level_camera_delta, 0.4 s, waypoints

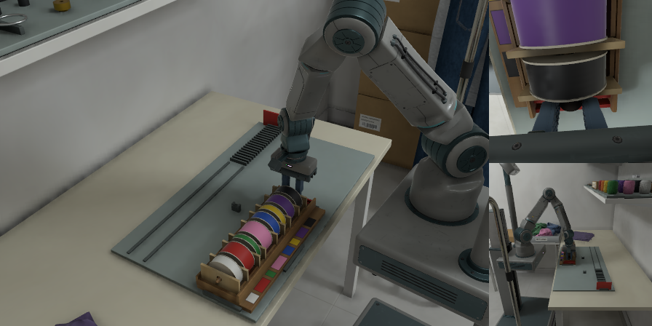R 111 835 1056, 0 100 0, -85 0 53, 24. Base. Camera 897, -1 57 82, 100 2 0

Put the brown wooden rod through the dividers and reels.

R500500500500500500522
